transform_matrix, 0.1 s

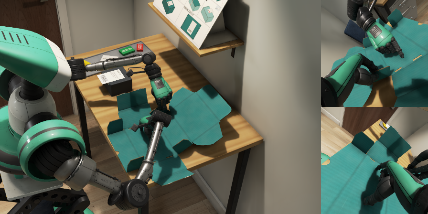R 468 17 14, 1 1 -100, 3 100 1, 68, tips 16 -10 123, 16 102 124, 6 44 74, -10 40 66, -21 39 59. L 573 99 78, 11 0 -99, 2 100 0, 0, tips 14 -41 124, 24 -53 125, 8 -53 124, -10 -40 59, -21 -40 54. Base. Camera -45 -1075 1255, 35 66 -66, 89 -45 2
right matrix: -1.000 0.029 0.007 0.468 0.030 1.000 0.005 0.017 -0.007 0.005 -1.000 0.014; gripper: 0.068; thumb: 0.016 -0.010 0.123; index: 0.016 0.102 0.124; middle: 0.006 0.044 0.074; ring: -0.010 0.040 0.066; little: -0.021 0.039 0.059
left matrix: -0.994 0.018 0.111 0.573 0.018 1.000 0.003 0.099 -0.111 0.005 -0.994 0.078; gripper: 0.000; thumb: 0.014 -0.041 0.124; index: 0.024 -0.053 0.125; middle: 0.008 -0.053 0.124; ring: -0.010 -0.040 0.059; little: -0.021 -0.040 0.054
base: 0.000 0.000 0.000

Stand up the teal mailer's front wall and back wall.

right matrix: -1.000 0.029 0.000 0.467 0.029 0.999 -0.020 0.013 -0.001 -0.020 -1.000 -0.001; gripper: 0.053; thumb: 0.015 -0.007 0.123; index: 0.016 0.091 0.127; ring: -0.010 0.041 0.065
left matrix: -0.975 0.022 0.221 0.552 0.022 1.000 -0.002 0.100 -0.221 0.003 -0.975 0.077; thumb: 0.018 -0.067 0.111; index: 0.020 -0.040 0.120; middle: 0.005 -0.042 0.118; ring: -0.010 -0.041 0.058; little: -0.021 -0.041 0.053
